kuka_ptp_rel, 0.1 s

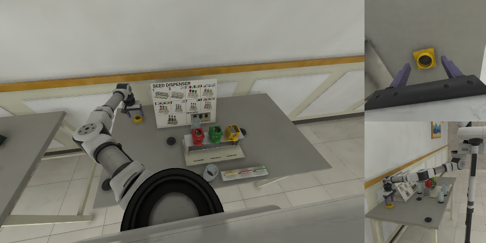R joints -50 82 98 59 93 79 -7, 847 229 55, 0 0 -100, 4 100 0, 78. Torso joints 674. Base. Head -8 52. Camera 244 -11 708, 61 -9 -79, -15 -99 0

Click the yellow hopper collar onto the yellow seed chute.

PTP_REL {A1 0.71, A2 -0.67, A3 0.35, A4 -1.24, A5 0.36, A6 -0.75, A7 0.62}
